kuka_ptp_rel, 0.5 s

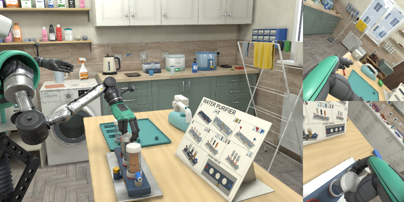R joints -36 47 55 118 24 -109 82, 219 -630 163, 2 0 -100, -25 -97 0, 48, tips 14 13 125, 23 76 126, 5 76 125, -10 42 56, -22 41 52. L joints 29 39 -9 119 76 -58 67, 494 95 366, 1 -96 -27, -100 -4 8, 96, tips 15 12 123, 21 -106 124, 4 -106 125, -13 -107 122, -28 -104 102. Torso joints 335. Base. Camera -580 -1316 570, 79 56 -24, 58 -82 -2

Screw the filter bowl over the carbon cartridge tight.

R: PTP_REL {A1 1.77, A2 0.99, A3 -1.34, A4 -1.31, A5 -0.33, A6 -3.01, A7 4.02}
R: GRIP(55.0)
R: SET_thumb({thumb_x -4.0, thumb_y -13.2, thumb_z 1.0})
R: SET_index({index_x 1.1, index_y 7.7, index_z 1.0})
R: SET_middle({middle_x -0.2, middle_y 9.0, middle_z 1.3})
R: SET_ring({ring_x 0.0, ring_y -1.7, ring_z 0.8})
L: PTP_REL {A1 -0.08, A2 0.05, A3 0.08, A4 0.12, A5 0.02, A6 0.00, A7 0.04}
